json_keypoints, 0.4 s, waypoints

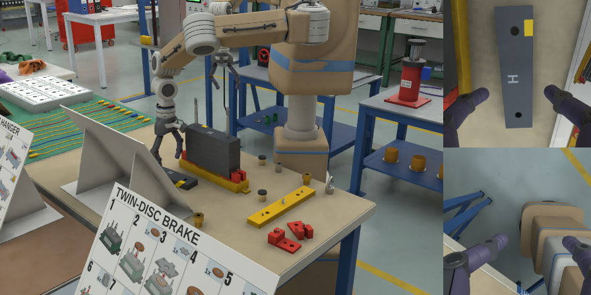R 303 -348 946, 0 0 -100, -100 0 0, 64, tips 0 -19 146, 0 62 147. L 441 225 872, 1 1 -100, 56 83 1, 65, tips 0 40 146, 0 -41 147. Base. Camera 181 1571 1510, 6 -91 -40, -100 -6 -1
{"right": {"points": [303.4, -348.3, 1065.5, 345.0, -348.2, 945.4, 260.8, -348.2, 945.7], "thumb": [0.0, -18.8, 146.4], "index": [0.0, 62.1, 146.9]}, "left": {"points": [440.3, 224.3, 992.1, 464.7, 260.2, 872.5, 417.3, 190.1, 871.8], "thumb": [0.0, 40.1, 146.1], "index": [0.0, -41.1, 146.8]}, "base": [0.0, 0.0, 0.000]}

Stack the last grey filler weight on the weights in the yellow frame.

{"right": {"points": [303.5, -348.0, 1065.5, 345.1, -348.1, 945.3, 260.8, -348.1, 945.7], "thumb": [0.0, -19.0, 145.6], "index": [0.0, 62.0, 146.9]}, "left": {"points": [440.3, 224.3, 986.1, 464.6, 260.1, 866.5, 417.3, 190.1, 865.8], "thumb": [0.0, 40.8, 146.0], "index": [0.0, -40.2, 146.7]}, "base": [0.0, -0.1, -0.001]}
